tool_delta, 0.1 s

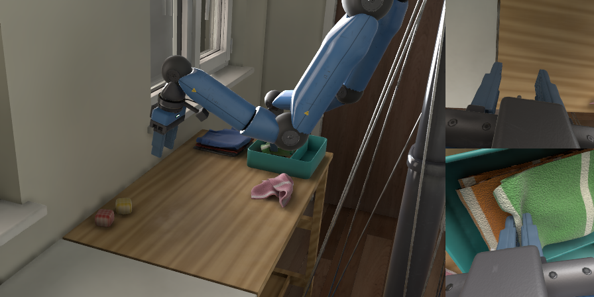R 244 803 1954, 11 96 25, 38 -28 88, 10. L -135 543 1288, -17 98 14, 44 -5 90, 47. Base. Camera 875, 2 39 92, 100 -4 0

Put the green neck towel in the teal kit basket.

R499498500500500500497 B500500500
